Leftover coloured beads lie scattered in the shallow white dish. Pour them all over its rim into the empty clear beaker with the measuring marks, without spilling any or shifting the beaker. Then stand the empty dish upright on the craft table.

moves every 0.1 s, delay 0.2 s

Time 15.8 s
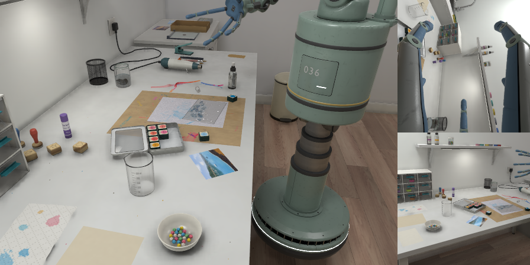C530 R506551534428507431435456563182t500400692i595469692m559581692r441581692l405469692e591503601

hold
R498500499499500499500t500506500i494502500m497495500r503495500l506502500
R496501497499499498500t500512500i489504500m493491500r507491500l511504500
R492503494498499496500t500511500i489504500m493491500r507491500l511504500
R487504491497499493500t500509500i490503500m494491500r506491500l510503500
R482505486495498490500t500506500i490503500m494491500r506491500l510503500
R477506482494498488500t500505500i490503500m494491500r506491500l510503500
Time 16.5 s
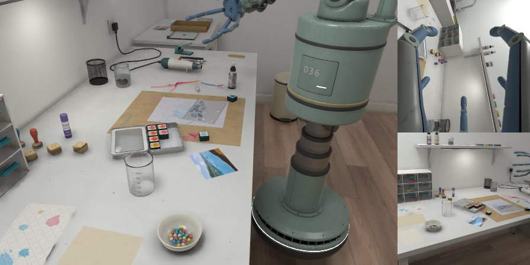C530 R504552533429509430433461563164t500412692i583473692m552571692r448571692l417473692e588502600

R474508477493498486500t500505500i490503500m494491500r506491500l510503500
R472508472493498484500t500507500i490503500m494491500r506491500l510503500
R472509468493498483500t500508500i489503500m494491500r506491500l511503500
R472510466493499482500t500509500i489503500m493491500r507491500l511503500
R473511465494499482500t500509500i489503500m494491500r506491500l511503500
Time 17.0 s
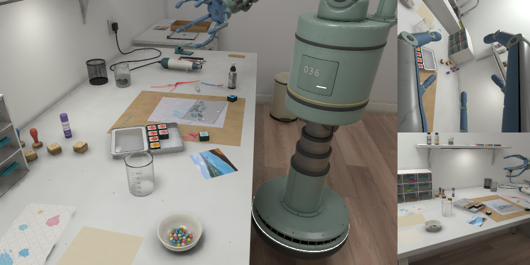C530 R491556520436517425423486562134t500422692i568478692m542557692r458557692l432478692e569499593

R474510463494500482500t500509500i496501500m497496500r503496500l504501500
R476510460495500482500t500509500i496501500m498497500r502497500l504501500
R478510457495501482500t500509500
R479511454495501482500t500501500i493502500m496495500r504495500l507502500
R481512453495501482500t500507499i484505498m490486498r510486498l516505498
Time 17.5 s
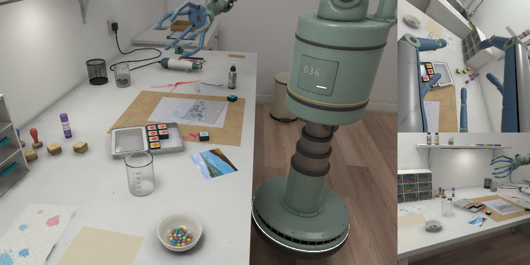C530 R479562500446529421422519560109t500437692i557482692m535548692r465548692l443482692e547495576

R483512452496502482500t500502500i501500500m500500499r500500499l499500500
R486512450497502482500m503504500r497504500
R489513448498503482500t500499500
R491513448498503483500i503499500l497499500
R494512448498503483500
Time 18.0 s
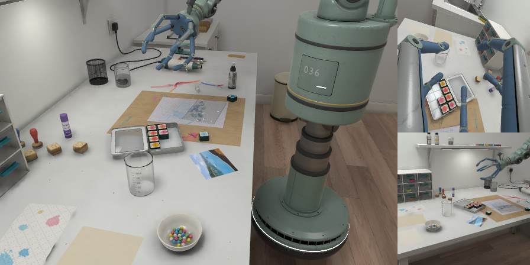C530 R471569474457539419434548558101t500442692i554483692m533545691r467545691l446483692e530493552

R496512448498503484500
R499513447499504484500
R502513447500504484500
R504512448500504485500
R506511447500504486500
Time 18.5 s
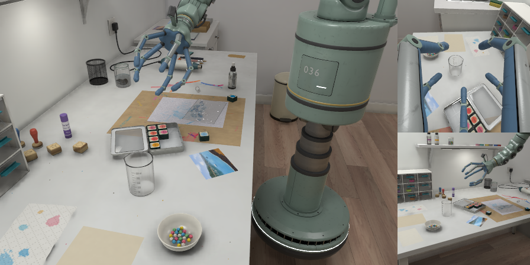C530 R469576446467549419455567559103t500442691i555482692m534546691r466546691l445482692e521493524

R510512448500505486500
R512513449501505486500
R513513450501505486500
R515511449501505487500
R518511450501505487500
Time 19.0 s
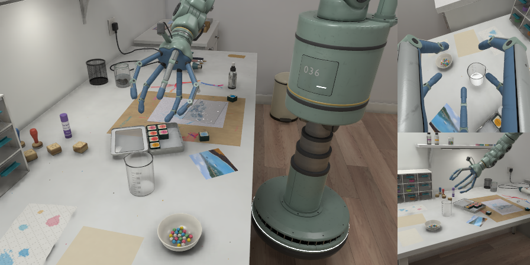C530 R475583418476557422479575562103t500442691i555482692m534546691r466546691l445482692e520495497

R520511452502505487500
R520511455502505489500
R521511458501505490500
R519509466501504492500
R513506475501504494500
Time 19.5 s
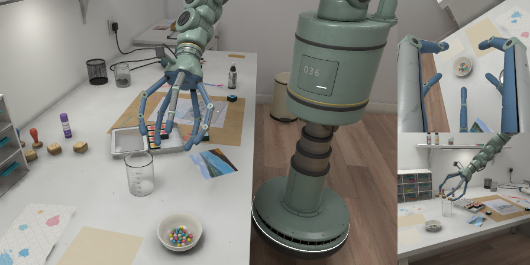C530 R486590393483565425501576565103t500442691i555482692m534546691r466546691l445482692e525498474

R510503482501503496500
R508503487501502497500
R505502492500501498500
R503501496
hold
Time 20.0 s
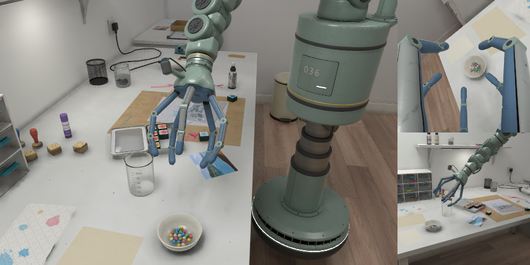C530 R492593382486568428512574566103t500442691i555482692m534546691r466546691l445482692e530501462

hold
Rt500502500i502499500m499499500r501499500l498499500
Rt500511501m495493501r505493501
Rt500509501m496494501r504494501
Rt500508501m496494501r504494501
Rt500509501m496494501r504494501
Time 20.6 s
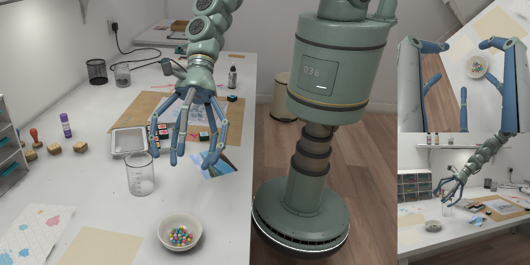C530 R493593381486567427513574566093t500449692i557482692m531543692r469543692l443482692e530501462

Rt500509501m495494501r505494501
Rt500509500m495493500r505493500
Rt500510500m495493500r505493500
Rt500510500m495493500r505493500
Rt500510500m495493500r505493500
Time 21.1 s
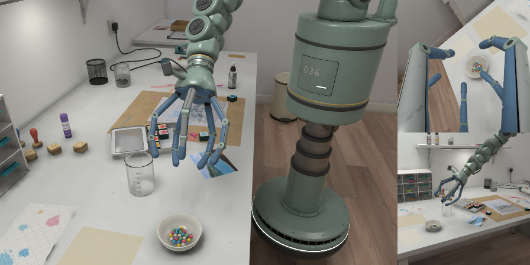C530 R492593381486567427513574566068t500462693i557482692m524533693r476533693l443482692e530501462

Rt500510499m495493500r505493500
Rt500509498m495493499r505493499
Rt500506499m495493499r505493499
R500501500m495493499r505493499
R500504501
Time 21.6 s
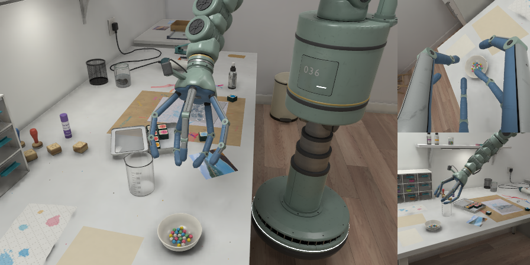C530 R492593381486567427513574566042t500477692i557482692m517524693r483524693l443482692e530501462

R500509503
R500518505
R500527507
R500536508
R500540508
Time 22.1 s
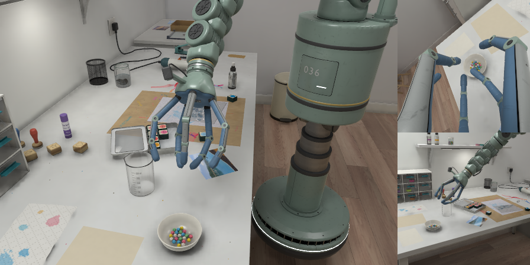C530 R492597382486567427512574566029t500480692i557482692m512517692r488517692l443482692e529504463

R500538506501499500500
R499532504
R499520502500500500500
R501514501
R500506500
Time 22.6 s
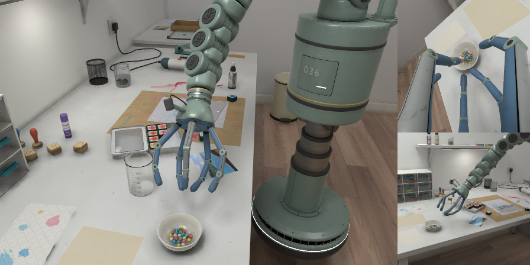C530 R492615386487568428512573567029t500480692i557482692m512517692r488517692l443482692e526520464

Re499504504
hold
hold
R500500499
hold
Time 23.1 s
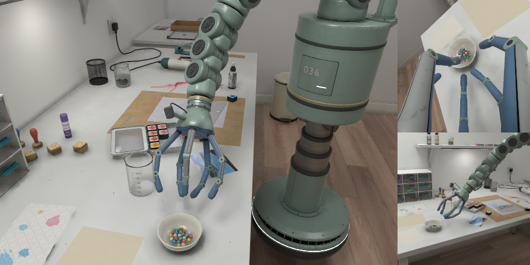C530 R493619386487568428513573567029t500480692i557482692m512517692r488517692l443482692e526524465

R500503499
R500507497
R499514495
R498518493499501500500
R499520492
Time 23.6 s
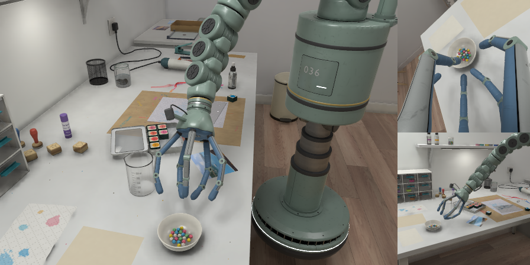C530 R493621386487568428512573567029t500480692i557482692m512517692r488517692l443482692e526525465

R498517492
R497514492
R498512492
R499509492
R498507493
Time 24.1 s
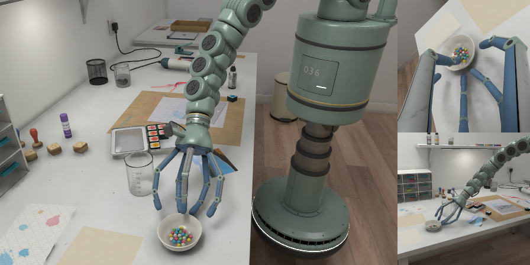C530 R492630382487568427513574566029t500480692i557482692m512517692r488517692l443482692e526536463

R499507496
R499506498500501501500
hold
Rm503505502r497504502
R500503499m505507503r495507503
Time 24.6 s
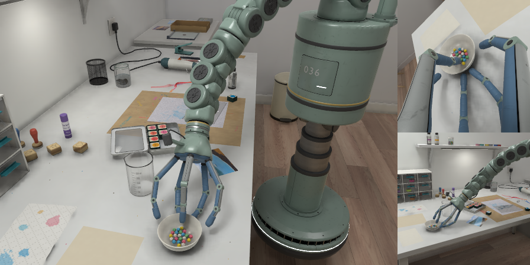C530 R491633379486567427513574566025t500480692i557482692m510514691r490514691l443482692e527541461

Rm507509503r493509503
Rt500504502i489503500m504505503r496505503l511503500
Rt500508499m497496501r503496501
Rt500510498i489503500m497496501r503496501l511503500
Rt500512496i491503500l509503500
Rt500510498i493502500m497496501r503496501l507502500
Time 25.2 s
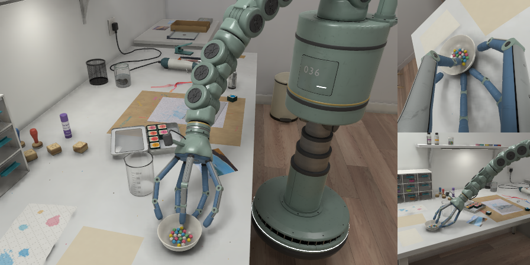C530 R491633379486567428513574566018t500486692i548485692m509513692r491513692l452485692e528541461

Rt500509498m497496501r503496501
Rt500509497i494502499l505501499
hold
hold
Rt500511496i496501499m503504499r497504499
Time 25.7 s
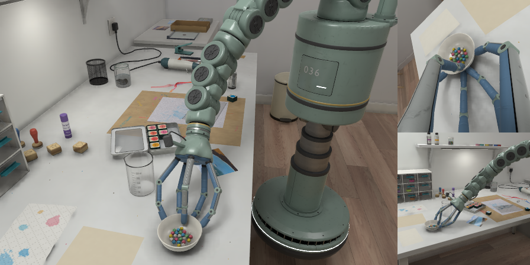C530 R491633379486567428513574566005t500495690i542486692m506508693r494508693l458486692e528542461

Ri494502499l506502499
Rt500511496i492503499l507502499
Rt500512495i491503499m501502499r498502499l509503499
Rt500513494i490503499m500501500r499501500
R499497501t500514493m500499500r500499500
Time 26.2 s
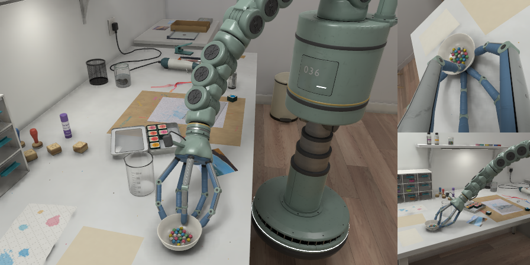C530 R491633378486567427513574566006t500497690i541487692m507510691r493510691l459487691e528542461

R499491501
R499483501t500508496m499498501r502498501
R499479503t500510495
R496473506t500513493m498497500r502497500
R493468509t500515492m497496499r503496499
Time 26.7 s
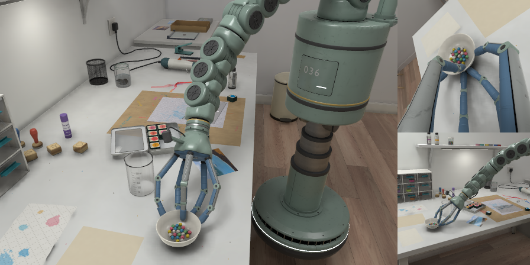C530 R491630379485567428513574566006t500497690i541487692m507510692r493510691l459487692e527538461

R490467515m496495498
R486466520i492503499m496495497r504495498
R482468526
R480473529
R478478531
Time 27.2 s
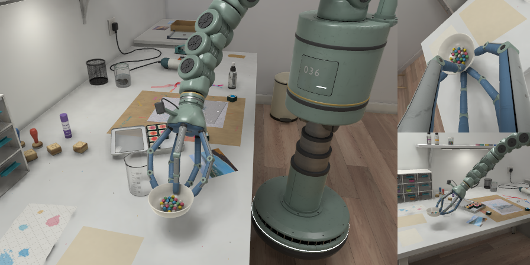C530 R486614385485567428513574566005t500497690i541487692m507509692r493509692l459487692e524521465

R476483534
R475486535
R475490534
R477494531
R481497527
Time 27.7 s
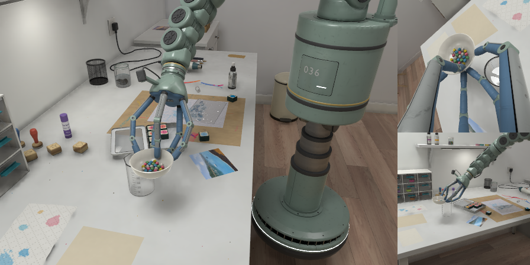C530 R474603402485567428513574566005t500497690i541487692m507509692r493509692l459487692e517513478

R487498518
R491500512
hold
hold
R501500500
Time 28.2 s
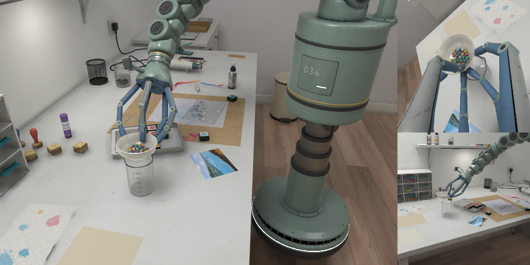C530 R465601414486567428513574566005t500497690i541487692m507509692r493509692l459487692e512514488

hold
hold
R499498501501500501500
R498497502502500503500
R496497505505500506500
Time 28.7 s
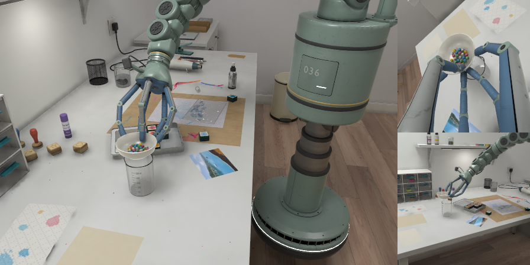C530 R465601414485568428513574566005t500497690i541487692m507509692r493509692l459487692e512513488

R494497508508500508500
R492496509511500511500
R492497510513500513500
R493500510514500514500
R493499509513500515500
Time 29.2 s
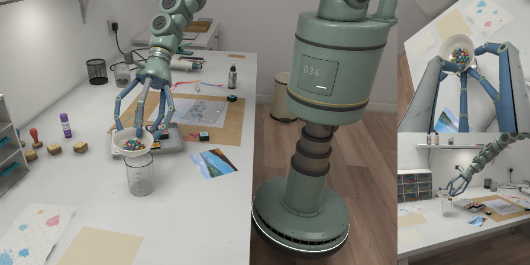C530 R462600418477572435504567574005t500497690i541487692m507509692r493509692l459487692e515507486

R494498508513501515500
R497499507513501514500
R498499504511501511500
R500500502508500507500
R499499502506501506500
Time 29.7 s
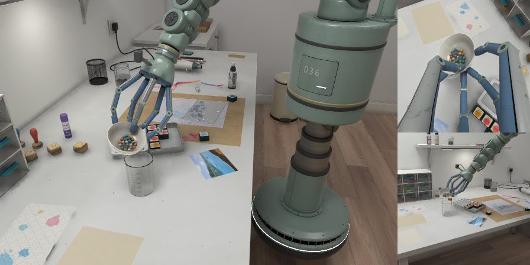C530 R457600424456577454488546588005t500497690i541487692m507509692r493509692l459487692e523500476

R499497501505501506500
R500498500505500506500
R499499501505500506500
R501500500505500505500
R502500500505501505500
